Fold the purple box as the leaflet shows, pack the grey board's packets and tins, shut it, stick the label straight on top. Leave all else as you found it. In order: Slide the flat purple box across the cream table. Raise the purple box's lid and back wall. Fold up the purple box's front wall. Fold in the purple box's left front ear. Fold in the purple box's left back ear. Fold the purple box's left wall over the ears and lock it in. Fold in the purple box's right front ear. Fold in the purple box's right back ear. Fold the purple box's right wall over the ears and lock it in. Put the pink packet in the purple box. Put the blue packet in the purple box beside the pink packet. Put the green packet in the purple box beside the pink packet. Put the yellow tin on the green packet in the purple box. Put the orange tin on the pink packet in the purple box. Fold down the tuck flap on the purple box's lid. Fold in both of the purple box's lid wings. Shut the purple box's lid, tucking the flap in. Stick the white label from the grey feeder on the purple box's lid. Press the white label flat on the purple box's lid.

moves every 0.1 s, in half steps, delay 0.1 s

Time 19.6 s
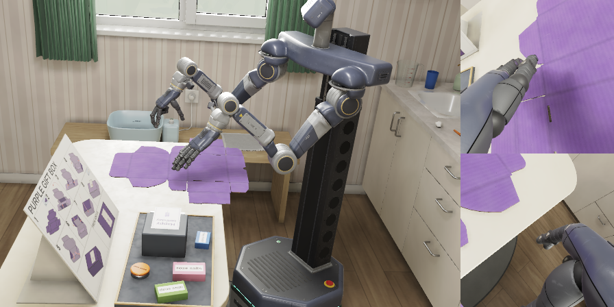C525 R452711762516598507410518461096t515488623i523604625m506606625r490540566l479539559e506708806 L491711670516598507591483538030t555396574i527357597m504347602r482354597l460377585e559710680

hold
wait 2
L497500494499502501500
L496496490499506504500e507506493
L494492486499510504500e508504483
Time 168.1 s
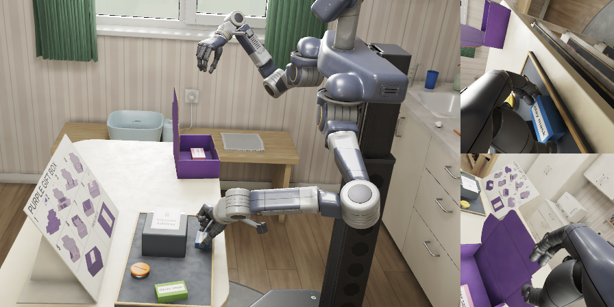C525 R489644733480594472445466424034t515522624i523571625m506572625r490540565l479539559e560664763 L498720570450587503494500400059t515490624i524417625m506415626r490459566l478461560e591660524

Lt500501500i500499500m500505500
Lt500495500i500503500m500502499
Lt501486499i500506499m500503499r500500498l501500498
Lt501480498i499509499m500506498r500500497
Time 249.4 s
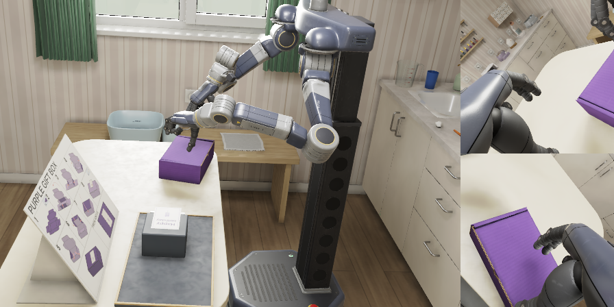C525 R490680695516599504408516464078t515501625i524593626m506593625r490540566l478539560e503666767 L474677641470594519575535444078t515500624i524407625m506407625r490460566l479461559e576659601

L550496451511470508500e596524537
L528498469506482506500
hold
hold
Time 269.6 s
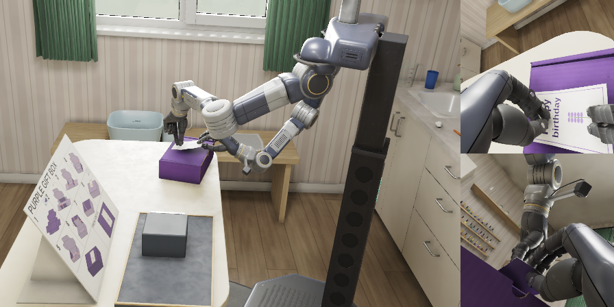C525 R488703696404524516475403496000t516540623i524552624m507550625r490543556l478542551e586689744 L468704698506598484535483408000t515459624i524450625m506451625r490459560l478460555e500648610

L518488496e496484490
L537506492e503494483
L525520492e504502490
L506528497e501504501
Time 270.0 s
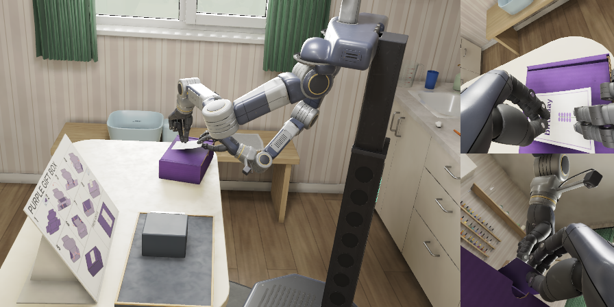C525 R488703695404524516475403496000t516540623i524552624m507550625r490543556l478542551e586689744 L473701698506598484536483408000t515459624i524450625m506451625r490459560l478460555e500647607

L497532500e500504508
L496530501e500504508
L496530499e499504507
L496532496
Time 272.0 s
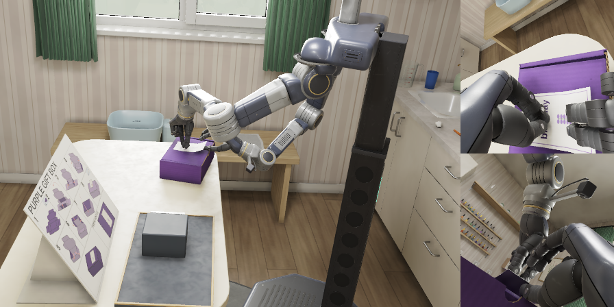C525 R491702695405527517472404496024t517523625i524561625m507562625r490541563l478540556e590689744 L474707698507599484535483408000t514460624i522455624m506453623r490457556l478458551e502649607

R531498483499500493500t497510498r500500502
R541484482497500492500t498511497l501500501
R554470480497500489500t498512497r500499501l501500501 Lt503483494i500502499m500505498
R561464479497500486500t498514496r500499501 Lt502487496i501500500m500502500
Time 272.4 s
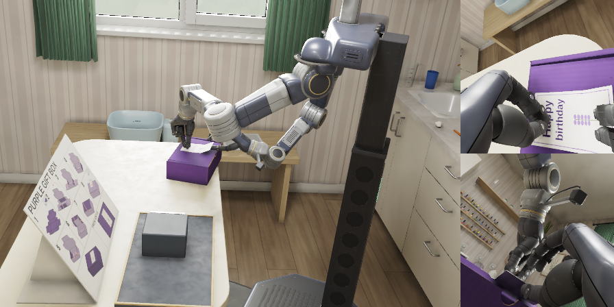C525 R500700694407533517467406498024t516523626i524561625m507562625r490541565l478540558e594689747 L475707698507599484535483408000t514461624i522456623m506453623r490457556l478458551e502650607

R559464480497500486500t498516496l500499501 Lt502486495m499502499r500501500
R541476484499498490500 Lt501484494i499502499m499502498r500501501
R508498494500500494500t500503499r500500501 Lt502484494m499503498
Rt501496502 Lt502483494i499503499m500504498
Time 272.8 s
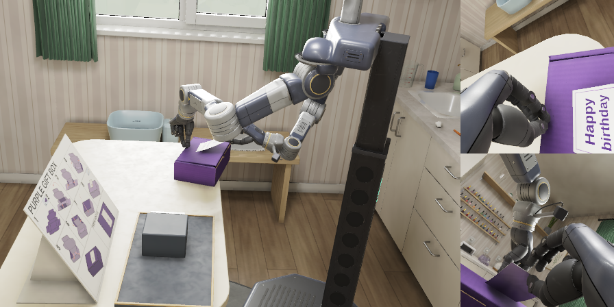C525 R511694691409540515460408499010t514537622i524561625m507562625r490540566l478539559e594687754 L474707698506599484536483408000t514460624i523455623m506453623r490458557l478458551e502649607

Rt501494502 Lt503482494r500499499
R492504497t501495502
Rt501497501
hold
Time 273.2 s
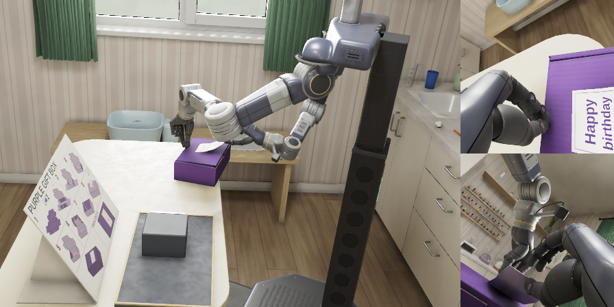C525 R511695691410540516459409499015t515532624i524561625m507562625r490540566l478539559e594687754 L474707698506599485536483408000t515460624i523455624m506453623r490457557l478458551e502649607

Rt500499500
L494530492
L494516492
L494502492
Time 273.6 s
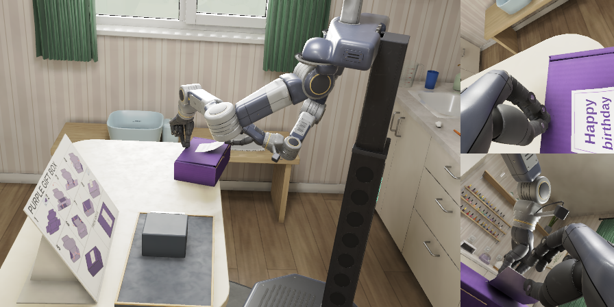C525 R511695691410540516459409499017t515530624i524561625m507562625r490540566l478539559e594687754 L474706698506599484536483408000t515460624i523455624m506453623r490457556l478458551e502649607

L499482484
L506468475
L516474462500502500500t502485494
L521490451500504500500e514488455
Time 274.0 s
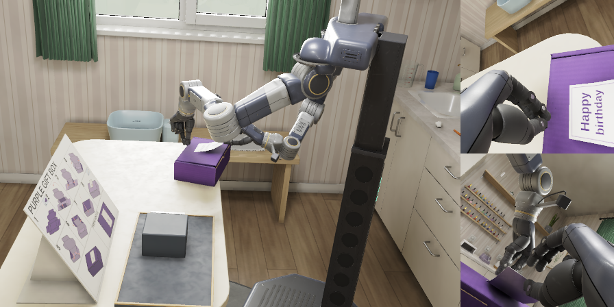C525 R510695691410540516459409499017t515530624i524561625m507562625r490540566l478539559e594687754 L475702694506598484535483408000t515458624i524452625m506452624r490457556l478459551e502648604

L523500446500504500500e520490452
L520504446500504500500e523494455
L516518456500504497500
L511530466t501493497i499501499m499501499r499499498l500499498
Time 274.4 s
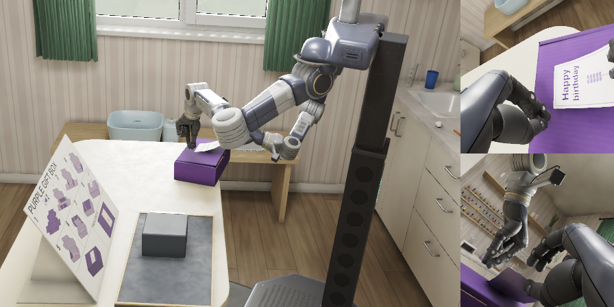C525 R510695691410540516459409499017t515530624i524561625m507562625r490540566l478539559e594687754 L481701682505599484533483407000t515458624i524452625m506452624r490457556l478459551e508648592

L506530480t501498499i500499500m499498501r499500499l501500500
L499528493500502500500i500499500r500501502l501501502
L496526499t501498499r500502503l501501503
L496526499r500501503l501501503
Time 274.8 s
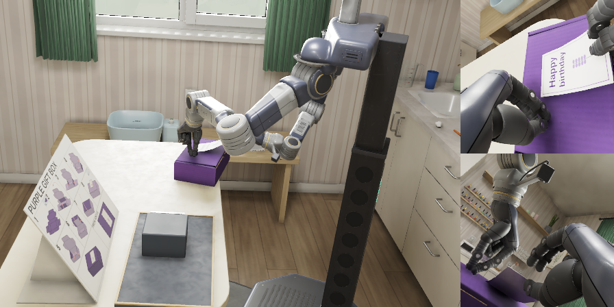C525 R510694691410540516459409499017t515530624i524561625m507562625r490540566l478539559e594687754 L482706679505599484531483407000t515459624i524451625m505450625r490457557l478459552e512651589

L496522499r500501502
hold
Lm501500500r500500501l500500501
L496518493i501497501
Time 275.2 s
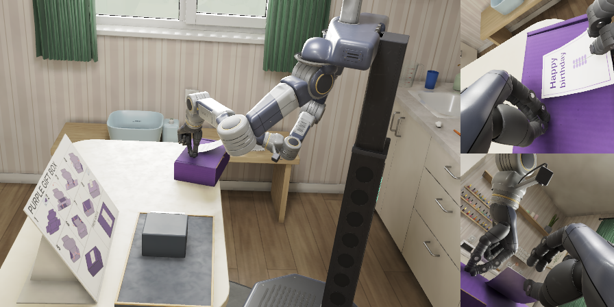C525 R511695691410540516459409499017t515530624i524561625m507562625r490540566l478539559e594687754 L483707680505599485532484406000t514460624i523454624m505452624r490459560l479460554e512651589

hold
R492500497
R487492499500500503500 Lt501497499i501496502
R483484500501500507500
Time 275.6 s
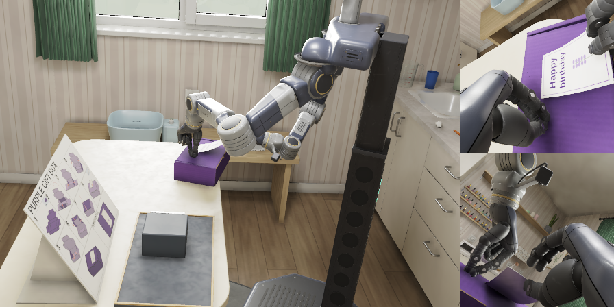C525 R510694692410540516459409499017t515530624i524561625m507562625r490540566l478539559e594687754 L482707680505599485532484406000t514460624i523453624m506452624r490458560l478460555e512652589

R480480500501500507500
R477482500501500507500 Lt501497498
R475484500501500507500
R475484497501500507500
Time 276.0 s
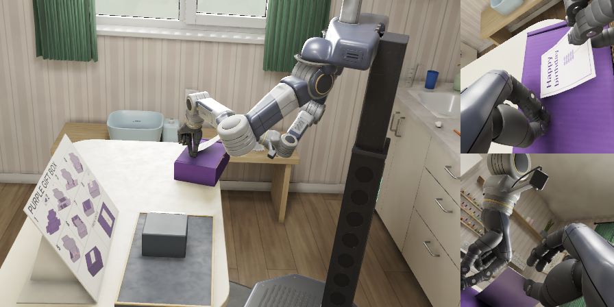C525 R507689693408535516464407498017t515530624i524561625m507562625r490540566l478539559e594687754 L483707680505599485532484406000t514461624i523454624m506452624r490458560l478460555e512652589

R473486499501500507500
R472488500503500508500 Li502495501
R470488501503500508500
R470488499501500507500
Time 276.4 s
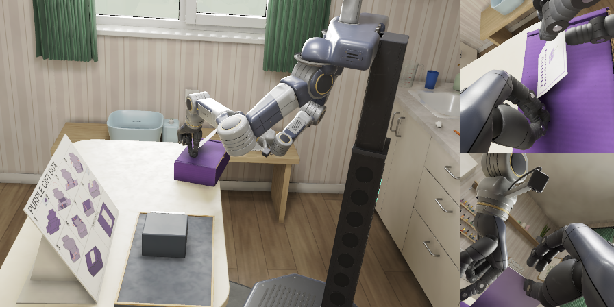C525 R502685693406530517470405497017t515530624i524561625m507562625r490540566l478539559e594687752 L483707680505599485532484406000t514461623i523453623m506452624r490458560l478460555e512652589

R479494499
Lt500497499
hold
hold
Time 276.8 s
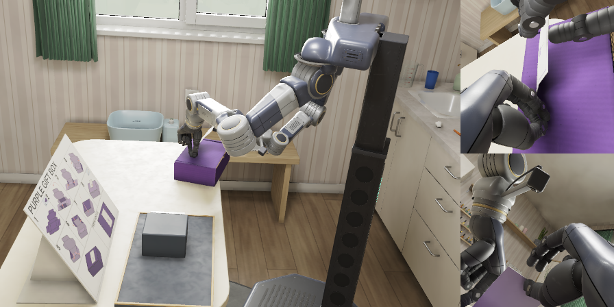C525 R500684694405528517471404496017t515530624i524561625m507562625r490540566l478539559e594688751 L482707680505599485532484406000t514461623i523453623m506452623r490458560l478460555e512652589

R492502494
hold
R487502496
R483502497
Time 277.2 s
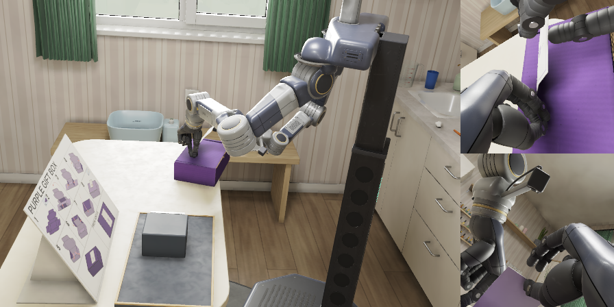C525 R500684694405528517471404496017t515530624i524561625m507562625r490540566l478539559e594688751 L482707680505599485532484406000t514461623i523453623m506452623r490458560l478460555e512652589

R482502499
R480502497
R480502497
R482502496501498501500
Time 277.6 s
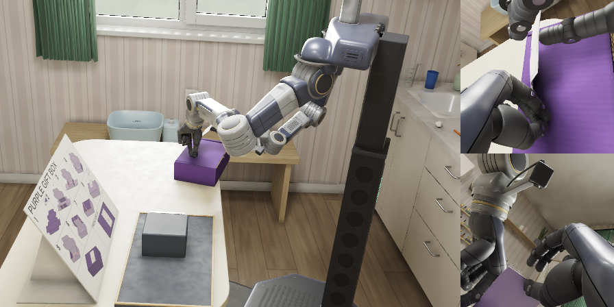C525 R497684694405528517471404496017t515530624i524561625m507562625r490540566l478539559e594688750 L482707680505599485532484406000t514461623i523453623m506452623r490458560l478460555e512652589

hold
hold
hold
L496508496
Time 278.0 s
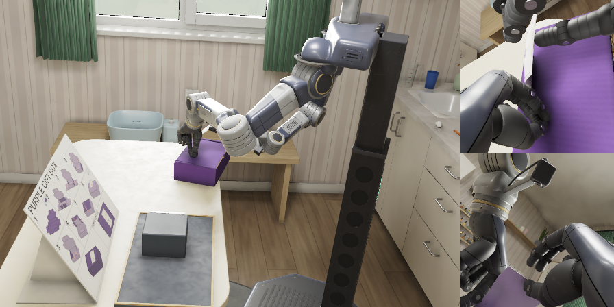C525 R496684694405527516472404496017t515530624i524561625m507562625r490540566l478539559e593688750 L482707680505599485532484406000t514461623i523453623m506452623r490458560l478460555e512652589

L497500497
L493496493i501497502
R493502496 L487494487
L487494482i499501500
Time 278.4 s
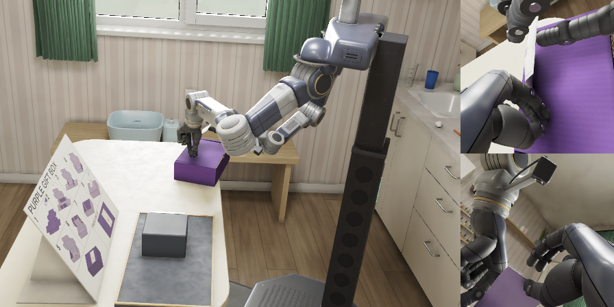C525 R496684694405527516472404496017t515530624i524561625m507562625r490540566l478539559e593688750 L482706678505599484532483407000t515460623i525449625m506451624r490458560l478460555e512651589

L489494480
L487494482e497482492
L487496482i500501499
L489498480
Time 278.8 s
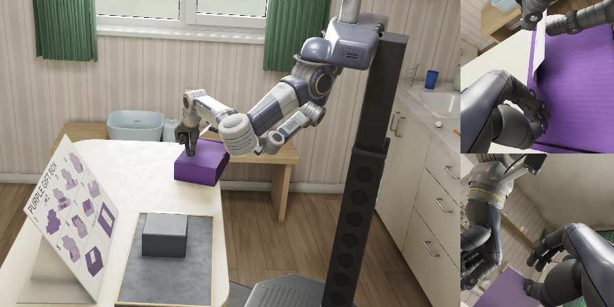C525 R496684694405527516472404496017t515530624i524561625m507562625r490540566l478539559e593688750 L480704675505599484531483407000t515460623i524450625m506451624r490458560l478460555e513649586

L487498482i499501500
L490500487
Lt499497500i499502500
L497504500
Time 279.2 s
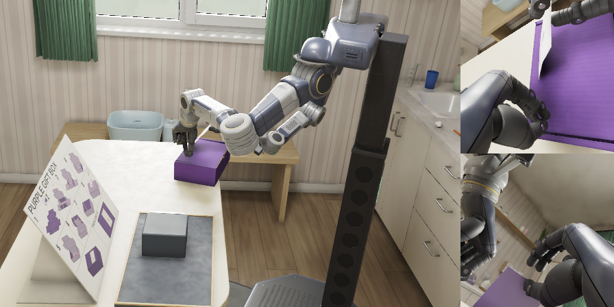C525 R496684694405527516472404496017t515530624i524561625m507562625r490540566l478539559e593688750 L479703671505599484532483407000t515460623i523450625m506451624r490458560l478460555e514648584

hold
R494504494
R501510493497500494500
R511516492497500489500
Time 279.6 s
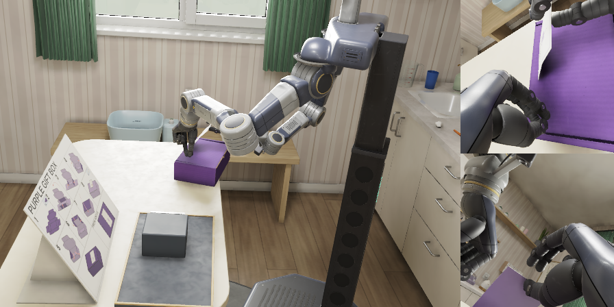C525 R496684694405527516472404496017t515530624i524561625m507562625r490540566l478539559e593688750 L479703672505599484531483407000t515460624i524450625m506451624r490458560l478460555e514648584

R514520492497500483500
R513522493496500482500
R510524493496500482500
R508524492496502482500 L496502501
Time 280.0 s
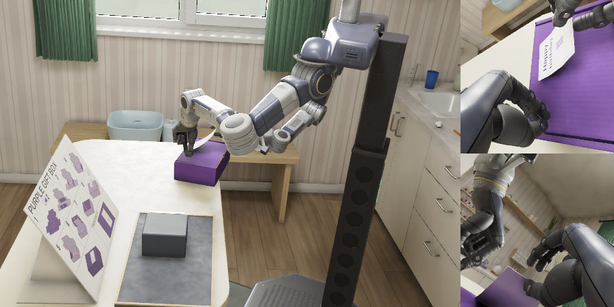C525 R501688693409538515461408498017t515530624i524561625m507562625r490540566l478539559e595687752 L479703672505599484531483407000t515460624i524450625m506451624r490458560l478460555e514648584

R507524493496500482500 L496492521
R506524494496500482500 L497482542
R501516496 L499482552
R496506496500500497500 L501486552t499497499e462480541
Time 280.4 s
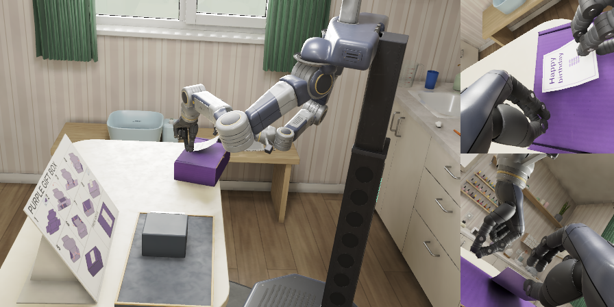C525 R504694693416552514448415502017t515530624i524561625m507562625r490540566l478539559e596687753 L479700678505599484531483407000t515460624i524450625m506451624r490458560l478460555e511648588

L504492552
L506500554
L507506555
L510512552
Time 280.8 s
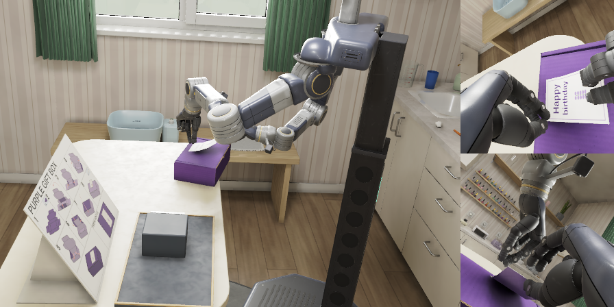C525 R504694693416553514447415502017t515530624i524561625m507562625r490540566l478539559e596688753 L481698690505598484531483407000t515460624i524450625m506451624r490458560l478460555e504646597

L506528540
L503542525e492506531
L500538511e494502520
L497528503
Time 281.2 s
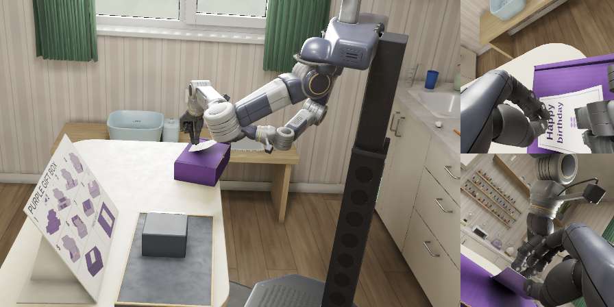C525 R504694693416552514447415502017t515530624i524561625m507562625r490540566l478539559e596688752 L483703698505598483532483407000t515460624i524450625m506451624r490458560l478460555e502648604

L496524499
L497520497
Rt500501500 L496516496t499496499
Rt500503500
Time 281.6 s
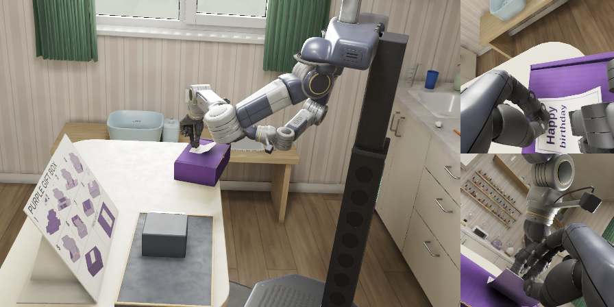C525 R504694693416552514447415502017t515529624i524561625m507562625r490540566l478539559e596687752 L483706699505599484532484407000t514460624i523452625m506451624r490458560l478460555e503650605

hold
hold
Lt500496499
hold
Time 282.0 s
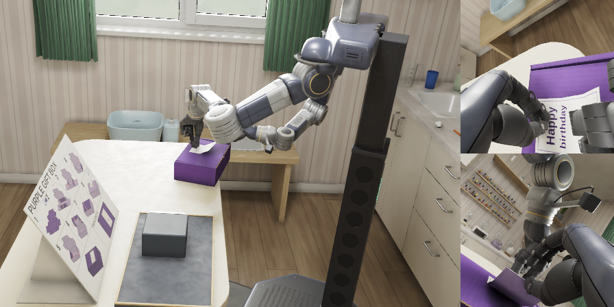C525 R504694693416552514447415502014t515532624i524561625m507562625r490540566l478539559e596687752 L483706699505599485532484406000t514460624i523452625m506451624r490458560l478460555e503650605

hold
R492502494
hold
hold
hold
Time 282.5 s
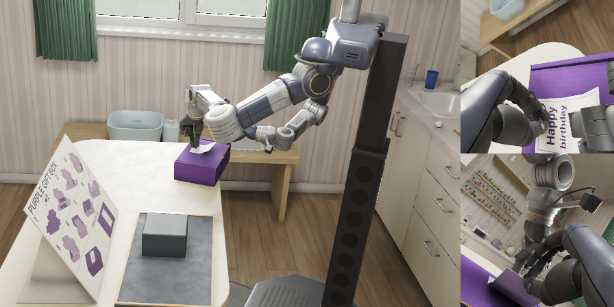C525 R504694692416552514447415502014t515532624i524561625m507562625r490540566l478539559e596688752 L483706699505599485532484407000t514460624i523452625m506451624r490458560l478460555e503650605

R496510496497500492500
R499518496496500482500
R499520496496500479500
R499522496496500479500 Lt499497499
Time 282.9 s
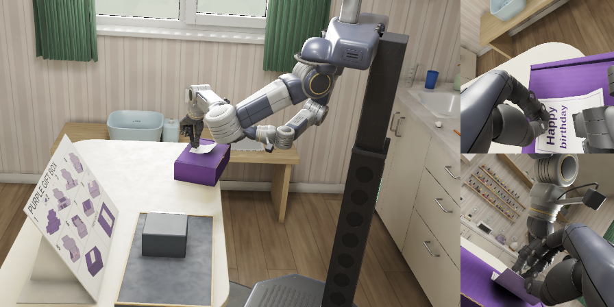C525 R505696692420558513442419503014t515532624i524561625m507562625r490540566l478539559e597688752 L483706699505599485532484407000t514460624i523452625m506451624r490458560l478460555e503650605

R496522496494500477500
R494522497494500477500
R496520496494500475500
R500516494494500475500
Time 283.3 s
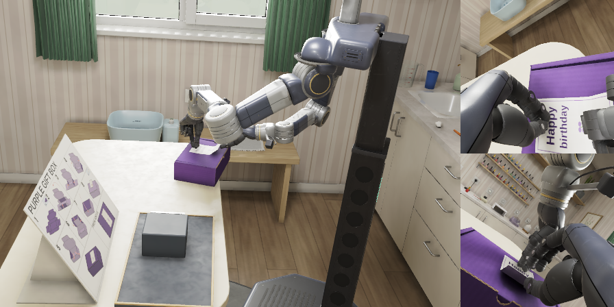C525 R506701692431571511429430506014t515532624i524561625m507562625r490540566l478539560e598688751 L483706699505599485532484407000t514460624i523452625m506451624r490458560l478460555e503650605

R499508496497500486500
hold
hold
R496500496499500496500
